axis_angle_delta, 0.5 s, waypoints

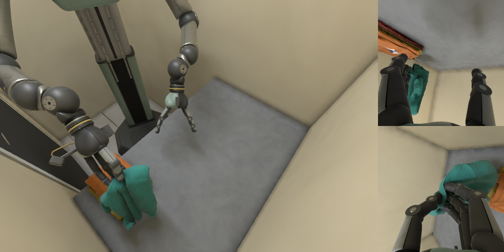R 774 -62 324, 76 27 -59, -42 -50 -76, 0, tips 0 -5 144, 23 15 144, 0 12 151, -23 1 144. L 588 154 171, 60 -30 -74, 32 94 -12, 126, tips 0 76 145, 23 -74 147, 0 -74 147, -23 -74 147. Base. Camera 997 56 785, -53 20 -82, 38 93 -2

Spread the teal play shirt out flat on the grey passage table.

right position: -0.9 0.6 -1.3; rotation: -0.10 0.23 0.97 5.3; thumb: 0.0 1.3 -0.7; index: 0.0 0.0 0.0; middle: 0.0 -1.9 -0.8; ring: 0.0 -0.1 -0.1
left position: 0.0 0.0 0.0; thumb: 0.0 0.0 0.0; index: 0.0 0.1 0.0; middle: 0.0 0.0 0.0; ring: 0.0 0.1 0.0
